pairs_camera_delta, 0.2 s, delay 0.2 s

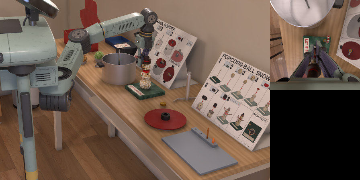R 30 -138 2121, -15 88 45, 84 -13 52, 4. Base. Camera 914, 4 -90 -42

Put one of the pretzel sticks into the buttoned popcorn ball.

position x=+0 y=+1 z=+0 rotation rx=+0.0 ry=-0.5 rz=-0.2 grip=+15 | base forward=+0 left=+0 turn_left=+0.0
